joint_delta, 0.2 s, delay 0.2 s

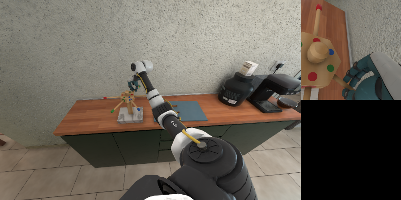R joints 51 29 72 39 -92 -28, 605 -423 216, 1 -4 -100, 93 37 -1, 9, tips 15 34 125, 23 58 125, 6 57 125, -10 43 56, -22 42 51. Torso joints 457. Base. Head -44 40. Camera 54 -65 659, 55 -53 -65, -69 -72 0

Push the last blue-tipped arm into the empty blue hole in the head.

R501500499499501499508t500497500i500504500m500505500r500500504l501497503 B500500500
